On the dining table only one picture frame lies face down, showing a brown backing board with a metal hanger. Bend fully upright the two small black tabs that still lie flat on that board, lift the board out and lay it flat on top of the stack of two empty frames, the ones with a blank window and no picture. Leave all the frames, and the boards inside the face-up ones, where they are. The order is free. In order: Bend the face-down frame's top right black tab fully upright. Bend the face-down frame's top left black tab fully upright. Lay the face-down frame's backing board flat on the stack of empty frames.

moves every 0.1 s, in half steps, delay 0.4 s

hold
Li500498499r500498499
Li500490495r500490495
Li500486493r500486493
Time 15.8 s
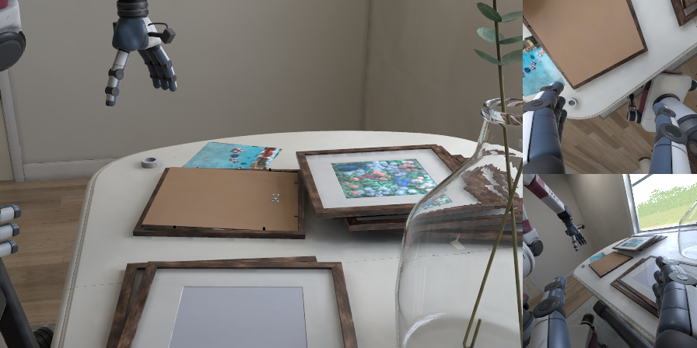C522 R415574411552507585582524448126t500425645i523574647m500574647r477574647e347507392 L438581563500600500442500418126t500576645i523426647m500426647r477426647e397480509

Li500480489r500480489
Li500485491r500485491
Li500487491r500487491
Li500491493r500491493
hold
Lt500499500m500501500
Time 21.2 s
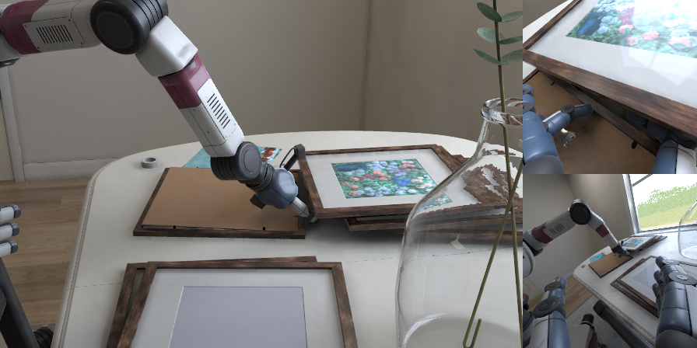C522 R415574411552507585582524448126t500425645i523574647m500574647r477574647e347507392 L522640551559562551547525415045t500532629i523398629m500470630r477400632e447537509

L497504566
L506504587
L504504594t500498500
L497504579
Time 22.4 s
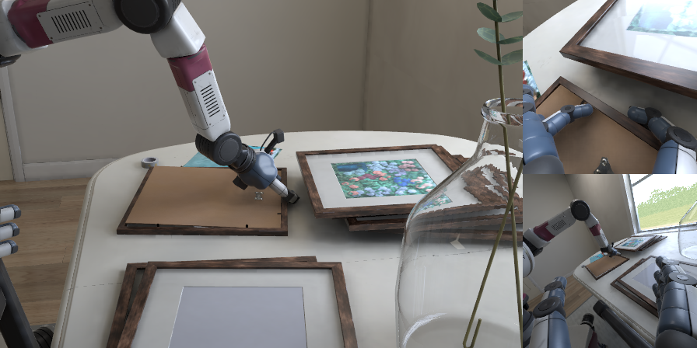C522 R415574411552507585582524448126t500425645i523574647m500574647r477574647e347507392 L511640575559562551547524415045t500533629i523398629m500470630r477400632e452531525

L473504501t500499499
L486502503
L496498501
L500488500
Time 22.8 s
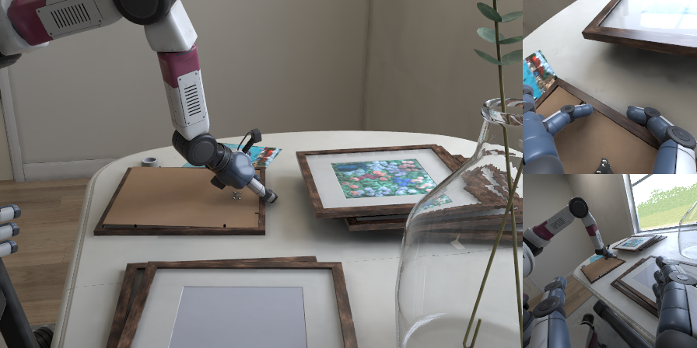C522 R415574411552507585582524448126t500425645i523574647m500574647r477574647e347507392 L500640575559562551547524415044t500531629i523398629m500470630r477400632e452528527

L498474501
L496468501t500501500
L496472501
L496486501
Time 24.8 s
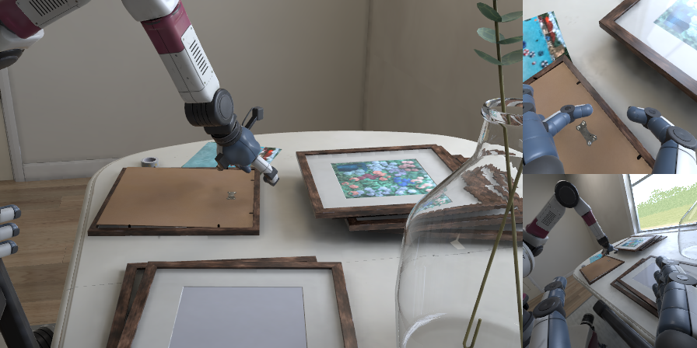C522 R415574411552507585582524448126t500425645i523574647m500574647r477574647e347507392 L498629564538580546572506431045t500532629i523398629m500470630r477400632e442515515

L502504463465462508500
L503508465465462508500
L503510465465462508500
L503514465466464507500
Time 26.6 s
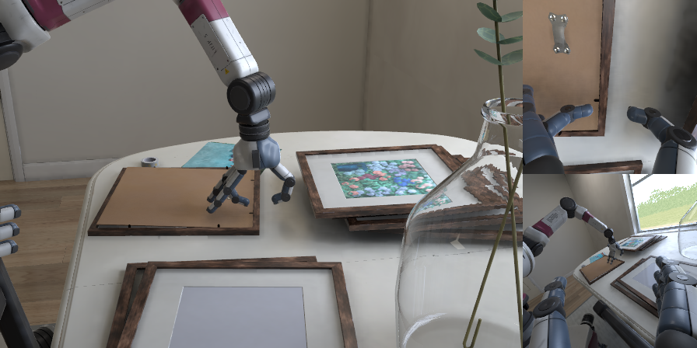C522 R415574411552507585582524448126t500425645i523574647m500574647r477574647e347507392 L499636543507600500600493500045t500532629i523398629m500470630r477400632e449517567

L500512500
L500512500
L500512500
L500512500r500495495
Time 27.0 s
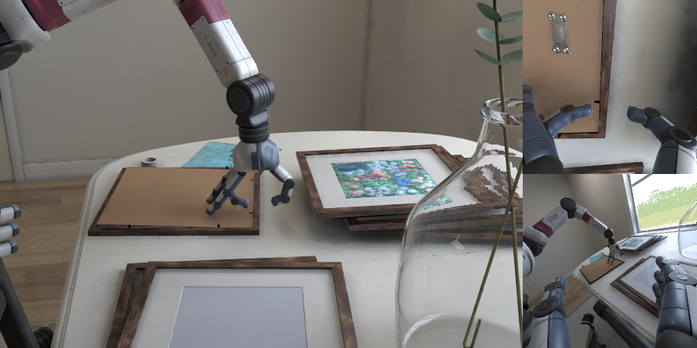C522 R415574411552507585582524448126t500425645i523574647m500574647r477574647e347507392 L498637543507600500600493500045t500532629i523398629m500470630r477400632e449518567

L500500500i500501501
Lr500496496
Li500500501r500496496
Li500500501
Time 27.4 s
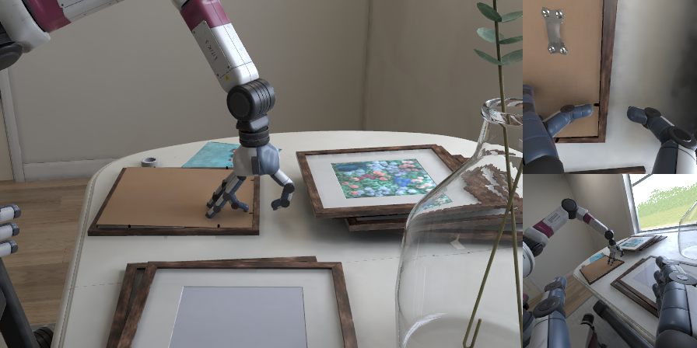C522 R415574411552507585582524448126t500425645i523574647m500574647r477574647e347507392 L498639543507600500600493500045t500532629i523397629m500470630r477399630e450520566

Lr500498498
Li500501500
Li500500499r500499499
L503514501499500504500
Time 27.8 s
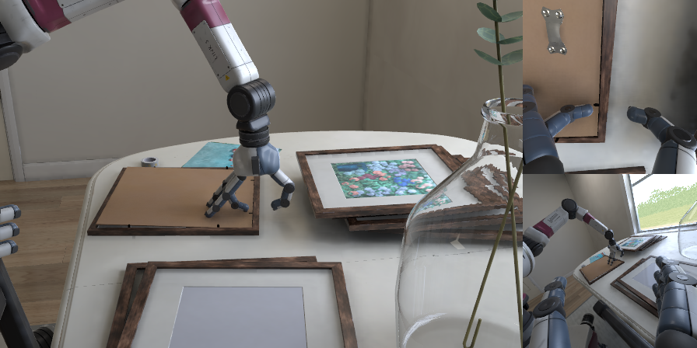C522 R415574411552507585582524448126t500425645i523574647m500574647r477574647e347507392 L498639543507600500600493500045t500532629i523397629m500470630r477397629e450520566

L503528501501500508500t500495500i500499500m500503500r500500499
L501526502t500487500m500512500
L499520503500500500500t500487500
Lt500489500m500498501r500501501
Lt500493500
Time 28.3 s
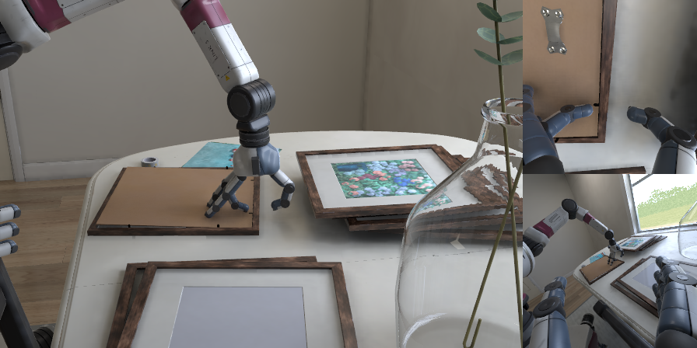C522 R415574411552507585582524448126t500425645i523574647m500574647r477574647e347507392 L498640543505600500600495500045t500532629i523397628m500470630r477397629e450521567

Lt500494500
Lt500498500m500499502
L501512504501500489500t500505499i500504503m500505501r500502502
L501508504501500485500i500505505r500504503
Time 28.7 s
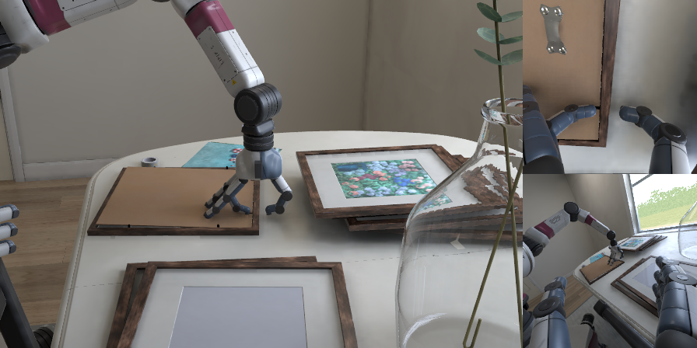C522 R414574411552507585582524448126t500425645i523574647m500574647r477574647e347507392 L498641543500600499600500500029t500521629i523396628m500474630r477397629e451524568

L501506502501500485500t500503498m500506500r500505504
L501506502501500483500t500500499r500505505
L501506502501502483500t500498499i500507506m500507498r500505505
L501506502502500482500i500507507m500508497r500506505
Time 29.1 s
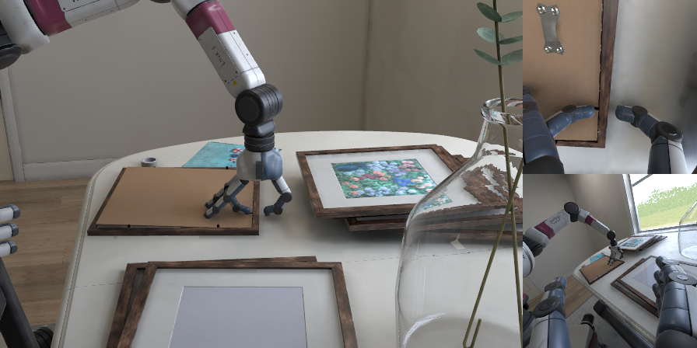C522 R415574411552507585582524448126t500425645i523574647m500574647r477574647e347507392 L498642543501600499600499500027t500517629i523394626m500473628r477396628e451524568

L501506504502500482500t500497499m500509496r500507506
L503506503502500482500i500506505m500510495
L503508503t500497499m500511495r500506505
L503510503501500485500t500497499m500512494
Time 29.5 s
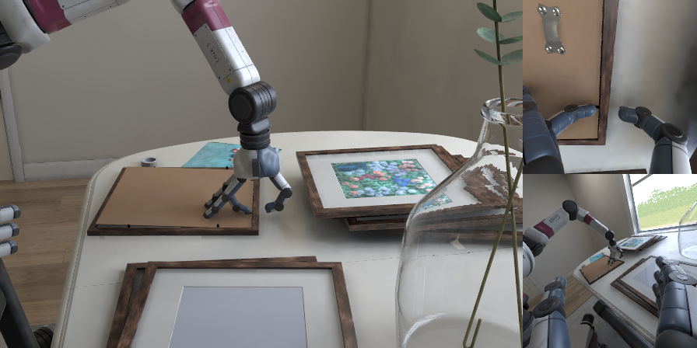C522 R415574411552507585582524448126t500425645i523574647m500574647r477574647e347507392 L498641543505600499600495500029t500520628i523395626m500474631r477396628e450521567

L503510503t500497499i500506505m500513493r500506505
L503510503501502485500t500497499m500514493
Lt500496499i500507506m500515492
Lt500496499m500515492r500506505
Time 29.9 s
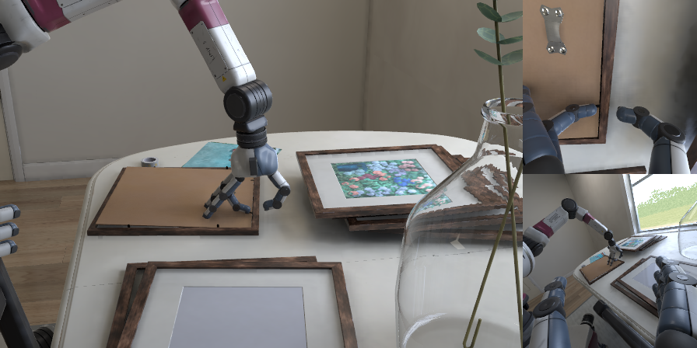C522 R415574411552507585582524448126t500425645i523574647m500574647r477574647e347507392 L498640543508600499600492500025t500518627i523395627m500475632r477396628e450519566

L505512503i500507506m500515492r500506505
Lt500497499m500516491r500506505
Lt500496499i500507506m500518491r500506505
Lt500496498m500518490r500506505
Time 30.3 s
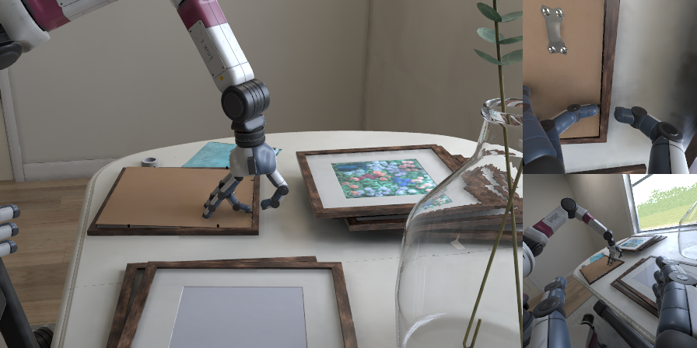C522 R415574411552507585582524448126t500425645i523574647m500574647r477574647e347507392 L497639543510600499600490499020t500514626i523396627m500477632r477397628e449518566

L508514504502500487500t500495499m500518491r500506505
Lt500495499m500517491r500506505
Lt500495499m500516491
L509514503t500495498m500517490
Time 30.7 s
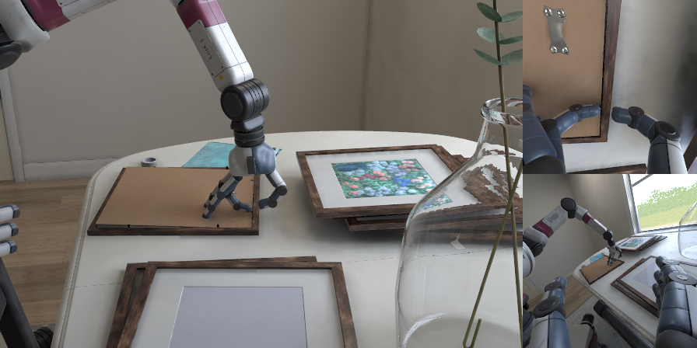C522 R415574411552507585582524448126t500425645i523574647m500574647r477574647e347507392 L497639543510600499600490500013t500511625i523397628m500480631r477398629e449518566

Lt500496499m500517491r500506505
Lt500509505i500499500m500503501r500498499
Lm500503502
L509514503t500517505i500501501m500496501r500499500
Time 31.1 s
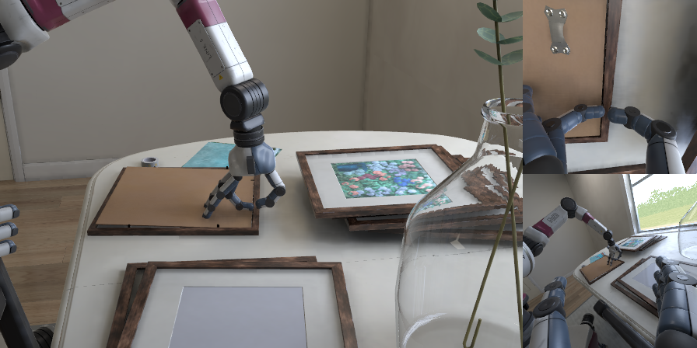C522 R414574411552507585582524448126t500425645i523574647m500574647r477574647e347507392 L497639543510600499600490500002t500506624i523397628m500486629r477398629e449518566

L507510502t500520503i500501501m500487500
L505502503t500520501m500482499r500504504
L503492503i500502502m500485499
L503482509i500503503m500494499r500505505
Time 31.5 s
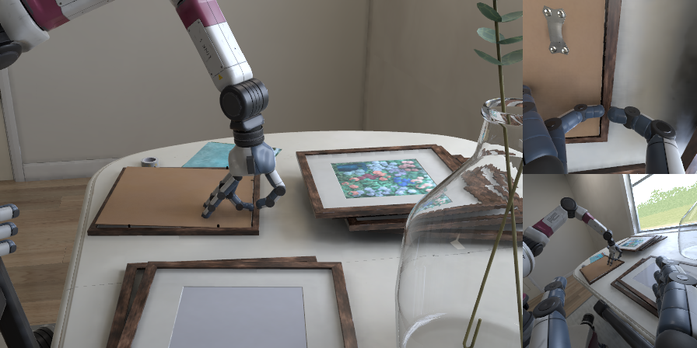C522 R414574411552507585582524448126t500425645i523574647m500574647r477574647e347507392 L497639543511599499599489500006t500508627i523394626m500484631r477395627e449518565

L502478525m500500499r500505504
L501480546501500497500i500501501m500502500r500501501
L501484571501500502500r500499499
L502490586499500504500r500498498
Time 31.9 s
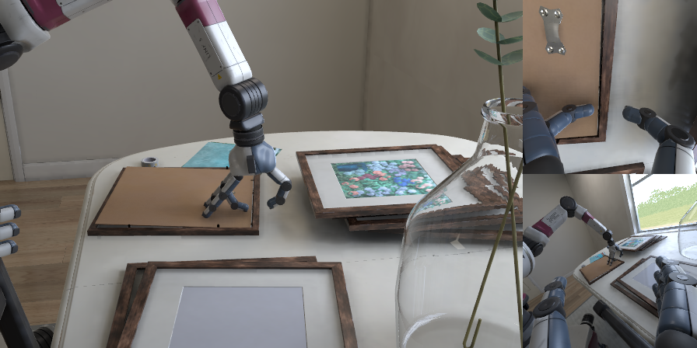C522 R415574411552507585582524448126t500425645i523574647m500574647r477574647e347507392 L498638543513599500599487500041t500528629i523395626m500469631r477395627e449516565

L502496592500500506500e479516575
L502500594500500506500r500498498e480520566
L502504592502500506500r500497498e481524561
L502510588502500506500e482528554
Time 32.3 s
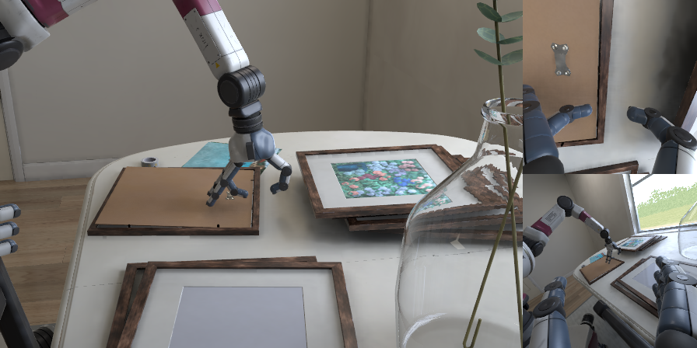C522 R415574411552507585582524448126t500425645i523574647m500574647r477574647e347507392 L498634552514599500599486499045t500532629i523397629m500469630r477398630e445514573

L501516578
L501520559501498504500
L501516535
L500512519
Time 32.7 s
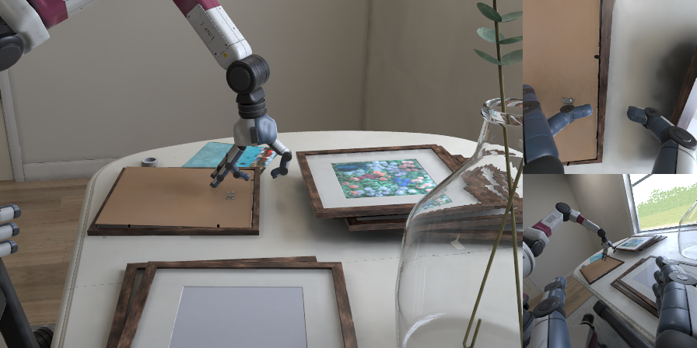C522 R415574411552507585582524448126t500425645i523574647m500574647r477574647e347507392 L499633572510600499599490499045t500532629i523397629m500469630r477399631e440518588

L501506508
hold
L500502500
hold
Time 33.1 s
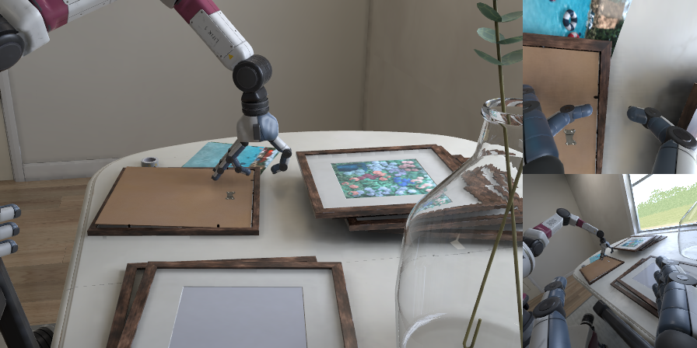C522 R415574411552507585582524448126t500425645i523574647m500574647r477574647e347507392 L499637585507600500600493500045t500532629i523397629m500469630r477398629e438524596

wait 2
L500514500499500503500
L500526500500500506500
L501528502500500506500
L501524502499500504500t500494500m500504500
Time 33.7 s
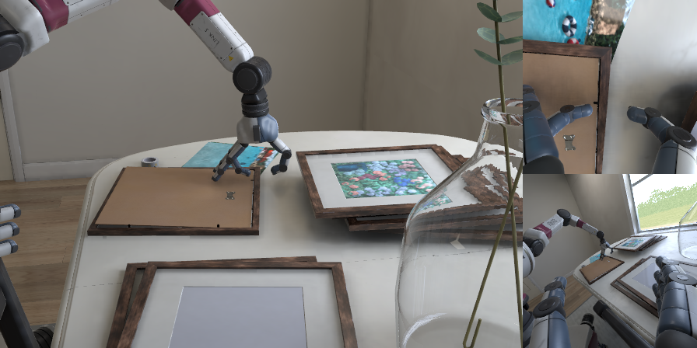C522 R415574411552507585582524448126t500425645i523574647m500574647r477574647e347507392 L499638586507600500600493500045t500532629i523397629m500469630r477397629e438524596

L499520503501500502500t500486500m500512500
L499518503
Lt500490500m500498502
Lt500493500
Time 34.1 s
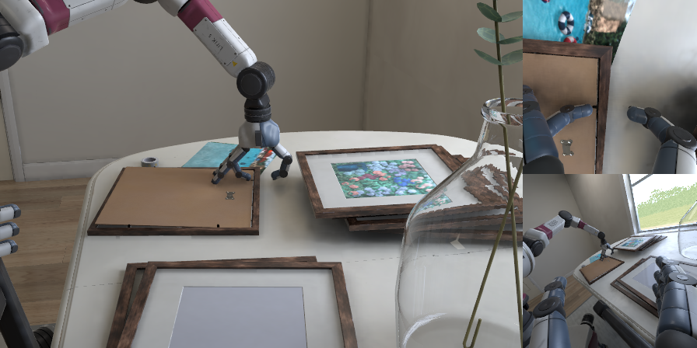C522 R415574411552507585582524448126t500425645i523574647m500574647r477574647e347507392 L499641586503600500600497500045t500532629i523396628m500469630r477396627e440528596

Lt500495500
L503514501500500494500t500500499m500499502
L501512502499500490500t500505498i500504503m500505501r500505504
L501508502500500487500i500505505r500506505
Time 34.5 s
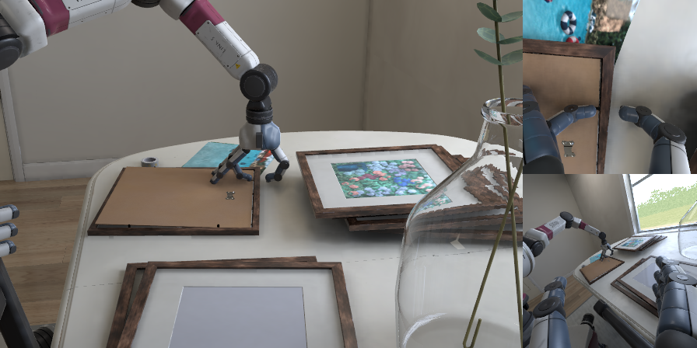C522 R414574411552507585582524448126t500425645i523574647m500574647r477574647e347507392 L498642586500600500600500500029t500520629i523396628m500474629r477396627e441530596

L501506502499500485500t500502499i500506505m500506500r500505505
L501506502499500484500i500506505
L501506502499500484500i500506506m500506499r500505505
L501506502501500483500t500498499i500507506m500507497r500506506
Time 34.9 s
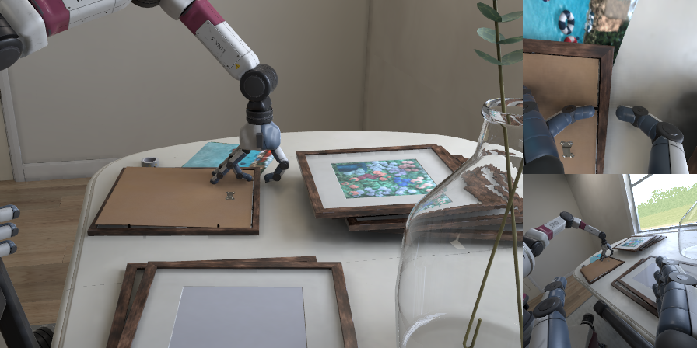C522 R415574411552507585582524448126t500425645i523574647m500574647r477574647e347507392 L498642586501600500600499500028t500518629i523394626m500473628r477394626e440530596

L501508502501500483500t500497499i500507506m500508497r500507507
Lt500497499i500507507m500509496r500508507
L503510501499500485500
Lt500499500m500507497
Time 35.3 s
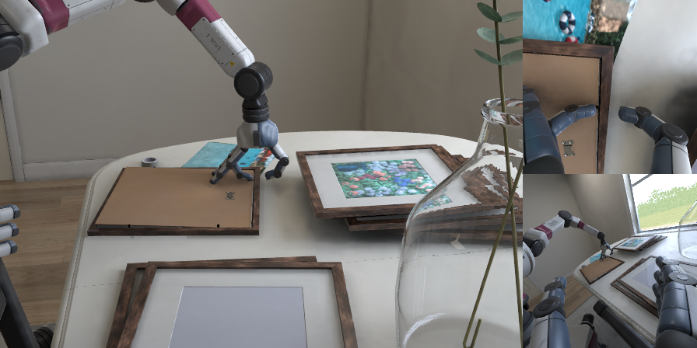C522 R415574411552507585582524448126t500425645i523574647m500574647r477574647e347507392 L498640586506600500600494500029t500520628i523395627m500474631r477395627e439527597

L505512503499500485500t500499500r500506505
L503512503499500485500t500498500i500507506m500509496
Lt500497499m500510495
Lt500496499i500507506m500511495
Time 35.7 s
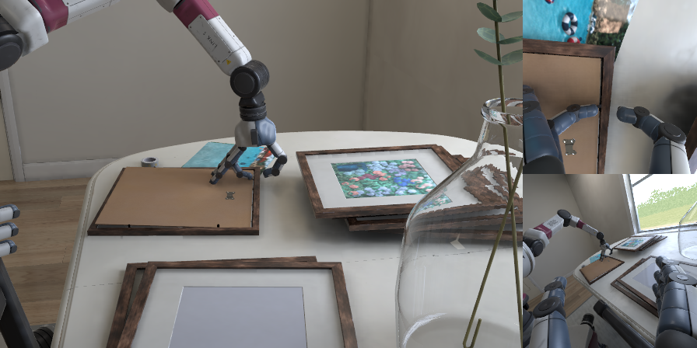C522 R415574411552507585582524448126t500425645i523574647m500574647r477574647e347507392 L498639586508600500600492499024t500518627i523396628m500477631r477396628e438525597

Lt500496499i500506505m500511495
L505514503t500496499m500511495
Lt500496499m500511495
Lt500496499m500511495
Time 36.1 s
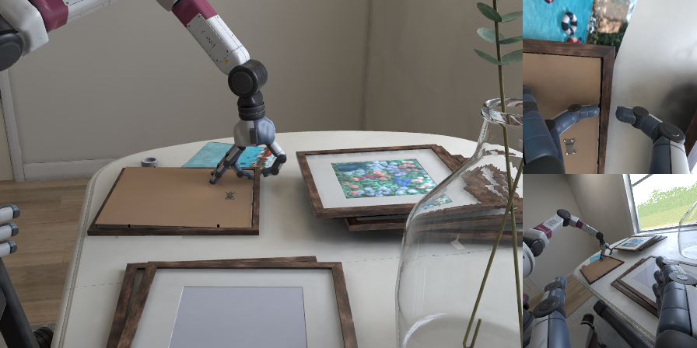C522 R415574411552507585582524448126t500425645i523574647m500574647r477574647e347507392 L498639586510600500600490499020t500516627i523396628m500478630r477396628e438524597

Lt500495499m500512495
L505512503t500497499i500504504m500510495r500504504
L505510503t500503501i500503503m500505498r500503503
L505504503t500509503i500502502m500499501r500502502
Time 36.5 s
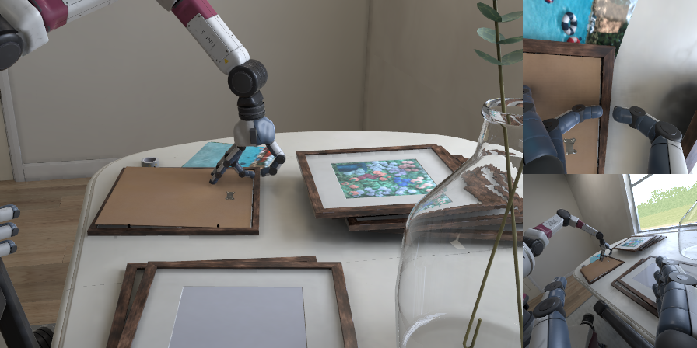C522 R415574411552507585582524448126t500425645i523574647m500574647r477574647e347507392 L498639586510600500600490499011t500512626i523396628m500484629r477396628e438524597

L505494503t500512503i500499499m500497501r500499499
L499484498i500499499m500497501
L492478488502500493500r500499499e496462480
L480476471500500500500i500501501r500501500e502454463
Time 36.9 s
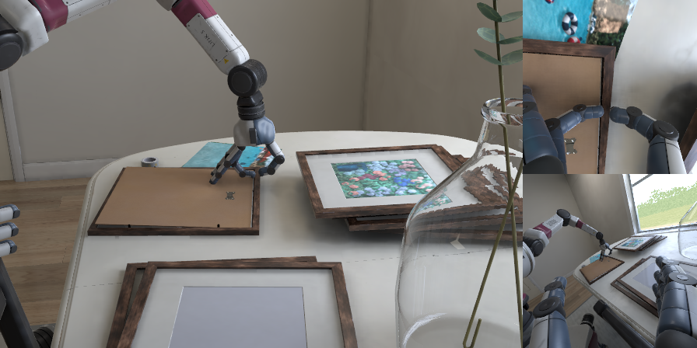C522 R415574411552507585582524448126t500425645i523574647m500574647r477574647e347507392 L498639586510599499599490499008t500509625i523396628m500484629r477396628e438524597

L468482454501500508500t500501501e509462457
L460488444501500515500r500499499e508470461
L456498439499500517500
L457504441499500515500
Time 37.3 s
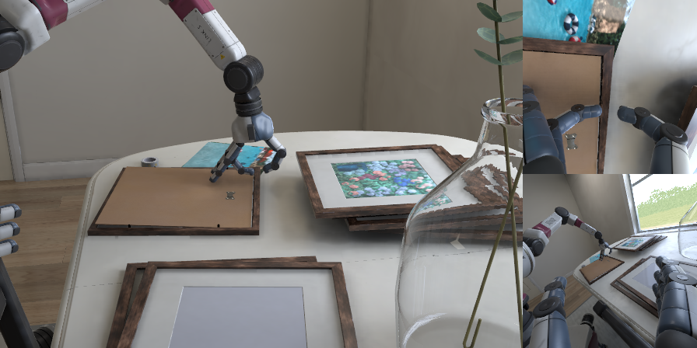C522 R415574411552507585582524448126t500425645i523574647m500574647r477574647e347507392 L497636585514599500599486499021t500520628i523396628m500481631r477396628e437519595

L461512448500500513500
L471516459499500511500r500498498
L483516476
L492512490
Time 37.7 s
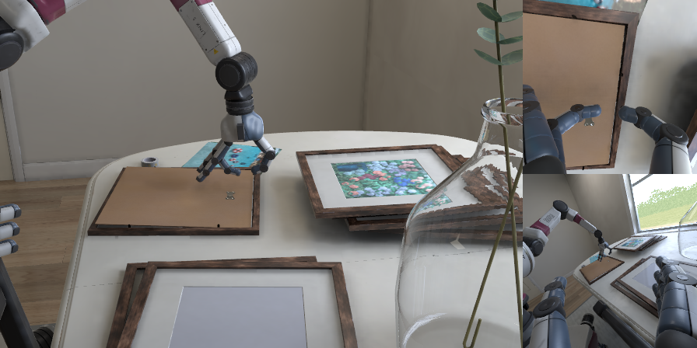C522 R415574411552507585582524448126t500425645i523574647m500574647r477574647e347507392 L489633574505600500600495499022t500521629i523397629m500481631r477399631e438512587

L496506495
hold
hold
hold
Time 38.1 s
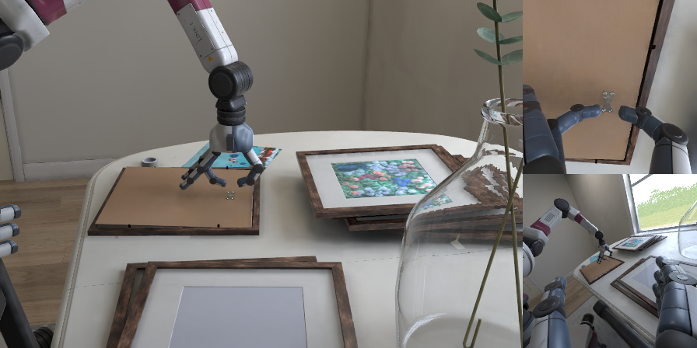C522 R415574411552507585582524448126t500425645i523574647m500574647r477574647e347507392 L483636565498600500600502500022t500521629i523397629m500481631r477398630e441513582

L498512501501500502500
L497524499
L500526500
L502520499
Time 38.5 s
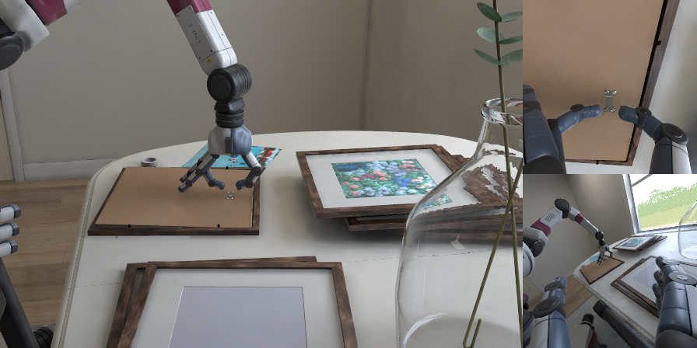C522 R415574411552507585582524448126t500425645i523574647m500574647r477574647e347507392 L482637564498600500600502500022t500521629i523397629m500481631r477399630e441513581

L508510499
L517506501
L534506499
L546506499
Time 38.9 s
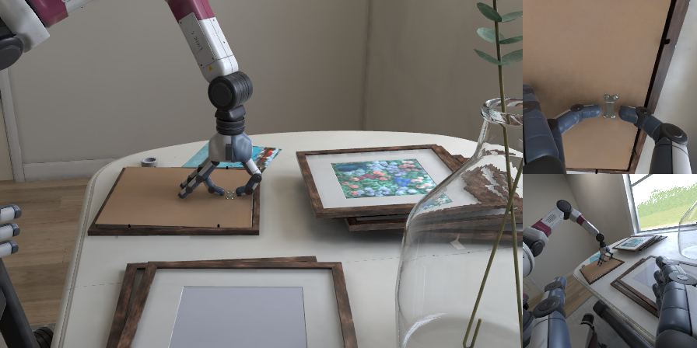C522 R415574411552507585582524448126t500425645i523574647m500574647r477574647e347507392 L482641564497600500600503499022t500521629i523397629m500481631r477399630e443516581

L555506500r500498498
L559506501t500499500m500503500r500499499
L559506499t500497499i500503502m500506498r500501501
L553504501i500504504r500503503e516526484
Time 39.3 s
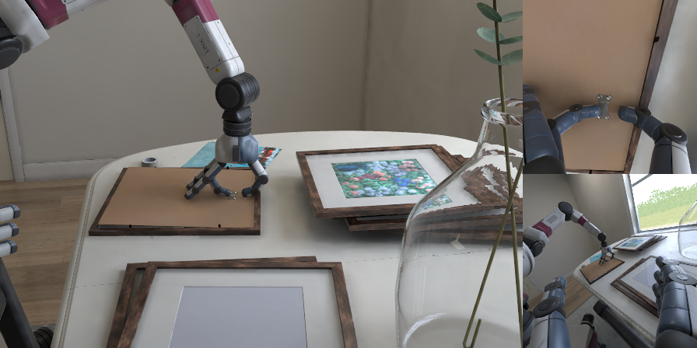C522 R415574411552507585582524448126t500425645i523574647m500574647r477574647e347507392 L487641564497600500600503499023t500520629i523397629m500479630r477398630e444518581

L540504501t500498499i500504504r500504503e512518485
L527504499i500506505r500504503
L508504499i500504503r500504503
L496504501i500504503r500506505
